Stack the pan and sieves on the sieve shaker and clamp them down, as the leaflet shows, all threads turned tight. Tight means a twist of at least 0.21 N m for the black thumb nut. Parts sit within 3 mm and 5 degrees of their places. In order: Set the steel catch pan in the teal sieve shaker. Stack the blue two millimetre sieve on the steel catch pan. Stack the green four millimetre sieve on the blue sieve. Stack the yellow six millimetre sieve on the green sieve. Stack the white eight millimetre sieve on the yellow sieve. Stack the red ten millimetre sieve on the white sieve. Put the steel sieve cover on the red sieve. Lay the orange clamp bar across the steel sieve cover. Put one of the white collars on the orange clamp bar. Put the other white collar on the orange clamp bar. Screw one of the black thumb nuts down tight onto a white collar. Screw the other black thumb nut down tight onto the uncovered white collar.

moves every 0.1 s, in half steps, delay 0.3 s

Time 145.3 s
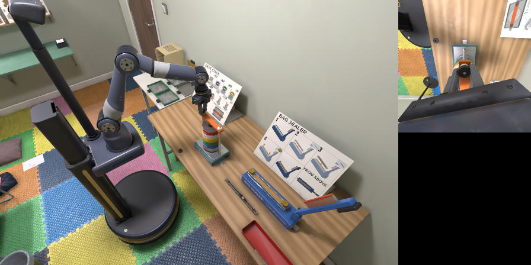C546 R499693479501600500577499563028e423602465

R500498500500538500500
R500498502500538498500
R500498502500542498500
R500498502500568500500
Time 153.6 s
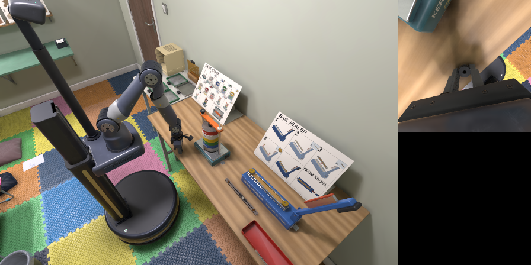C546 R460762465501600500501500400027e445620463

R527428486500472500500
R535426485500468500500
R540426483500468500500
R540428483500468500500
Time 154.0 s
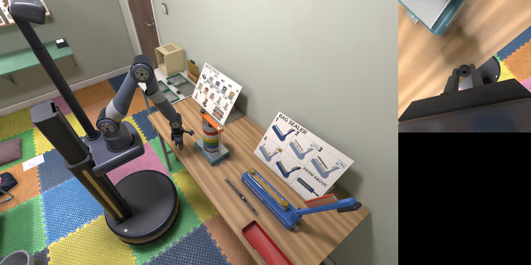C546 R464748464501600500516500401027e434610461

R540430483500466500500
R540432483500466500500
R542430484500466500500
R544430484498466500500
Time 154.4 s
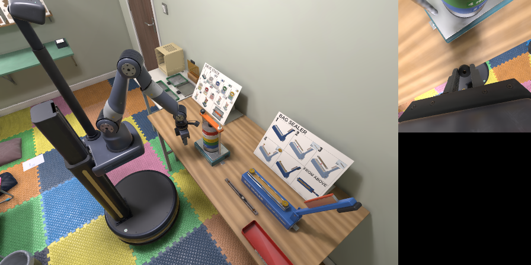C546 R471734460501600501536500407027e427605458

R544432484498466500500
R544432484500466500500
R543436486500466500500
R546436484500466500500
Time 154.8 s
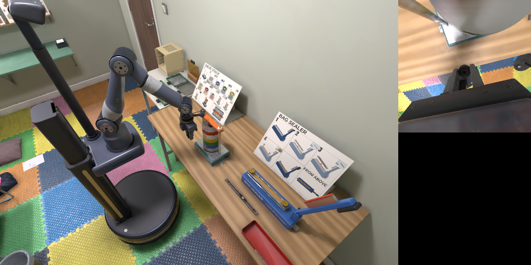C546 R480719457501600500559499420027e421601456

R548436484500466500500
R550436484500466500500
R554438485500466500500
R556440485500466498500
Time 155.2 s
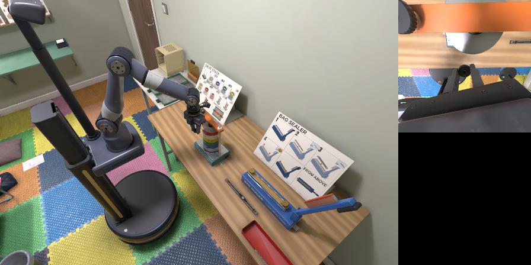C546 R490704454501600500578500437027e419600455

R560444485500468498500
R563448485500468500500
R565456486500470500500
R563462487500472500500
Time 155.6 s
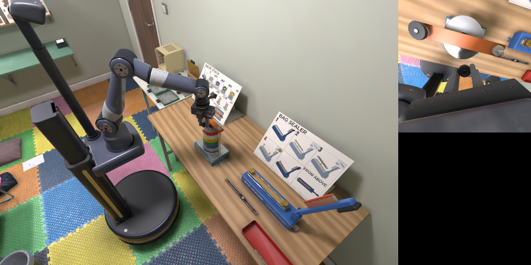C546 R502691450501600500591499459027e422602454

R551474490500478498500
R541482491500484498500
R527490494500490500500
R512496497
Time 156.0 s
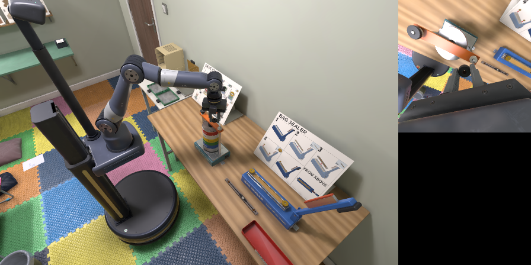C546 R517681447501600501598499482027e433609452

R504498498
R500498500500500498500
hold
hold
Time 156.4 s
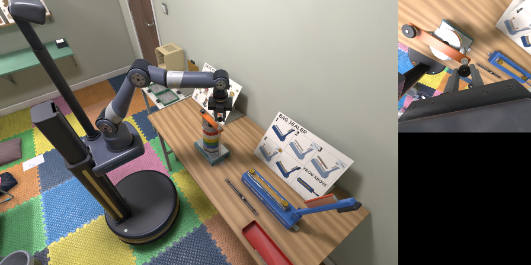C546 R521680447500600501599500486027e437612452

R496516498
R494532497
R496536498
R498528500
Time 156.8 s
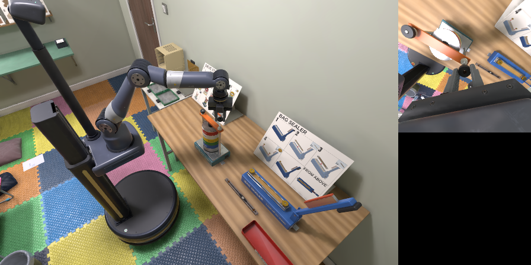C546 R521681447501600501599499486027e437612452

R498522500
R498516500
R498514500
R498514500
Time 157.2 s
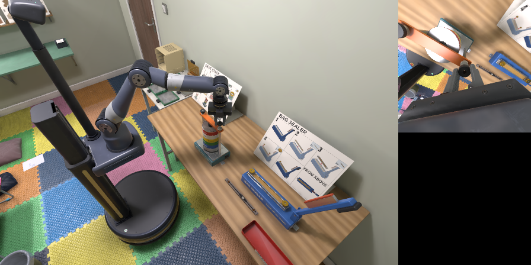C546 R521688446501600501599499486027e438613452

R498510500
hold
hold
hold
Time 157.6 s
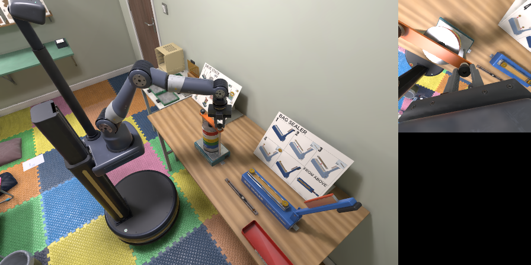C546 R521691446501600501599499486027e438614452

R500500500500522500500
R500500500500548500500
R500500500500574500500
R500500500500594500500
R500500500500604500500
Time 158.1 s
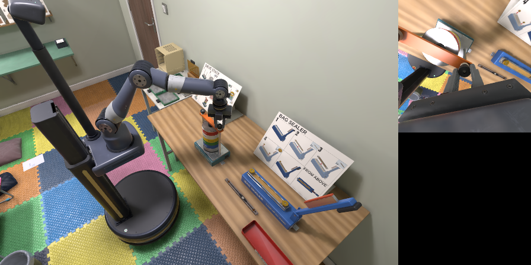C546 R521691446501600501595499470027e438614452

R500500500500604500500
R500500500500580500500
R500500500500552500500
R500500500500538500500
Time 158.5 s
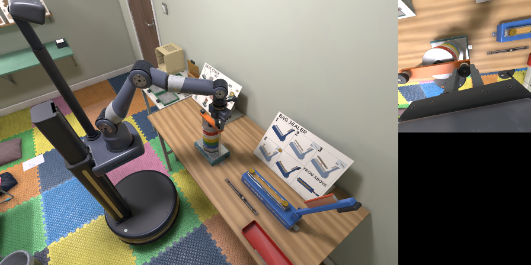C546 R520691446501600500559500419027e438614452

R500500500500536500500
R500500498500536500500
R500500498500542500500
R500500498500566500500
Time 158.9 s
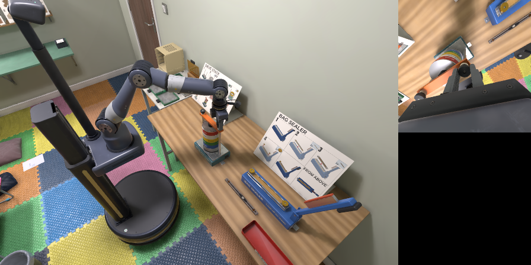C546 R520691446501600500520500402027e438614452

R500500498500592500500
R500500498500604500500
R500500498500604500500
R500500498500580500500
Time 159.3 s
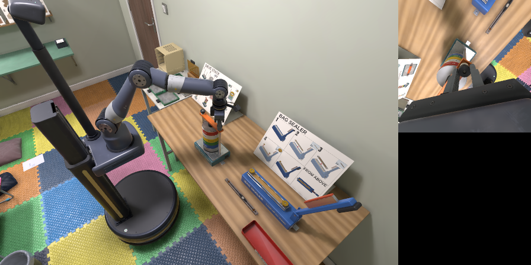C546 R520691446501600501482501402027e438614452

R500500498500552500500
R500500498500540500500
R500500498500536500500
R500500498500536502500
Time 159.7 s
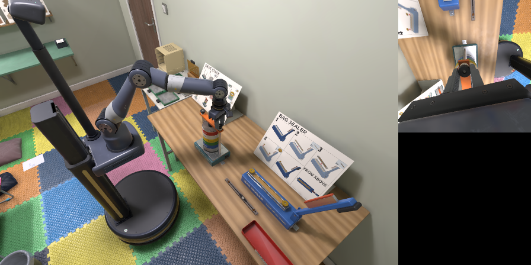C546 R521691447502600501426502433027e438613452

R500500498500540502500
R500500498500566500500
R500500498500592500500
R500500498500606500500
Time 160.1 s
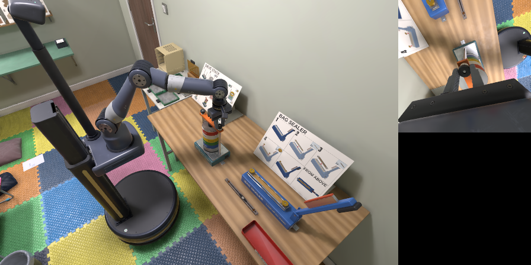C546 R521691447501600501411501455027e438613452

R498500498500606500500
R498500498500610502500
R498500498500604502500
R498500498500578500500
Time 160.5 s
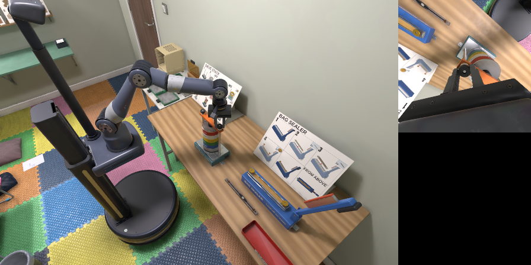C546 R521691447502600500405502530027e438613452

R498500498500552500500
R498500498502538500500
R498500498502536500500
R498500498500536500500
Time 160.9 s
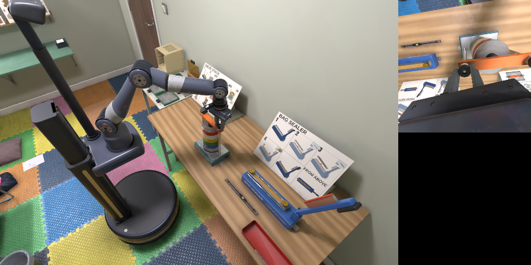C546 R521691447501600500435501576027e438613452

R498500498500536500500
R498500498500542500500
R498500498500546500500
R498500498502530500500
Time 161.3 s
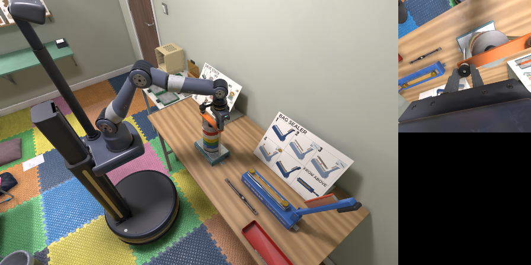C546 R521691447501600500458501591027e438614452

hold
R498500498500502500500
hold
hold
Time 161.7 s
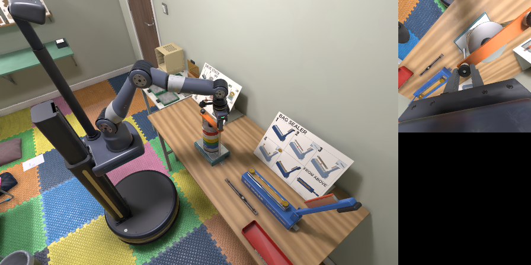C546 R521691446501600500482500598027e438614452

R498500498500476500511
R498500498500450500500
R498498500500422500500
R498498502500400500500
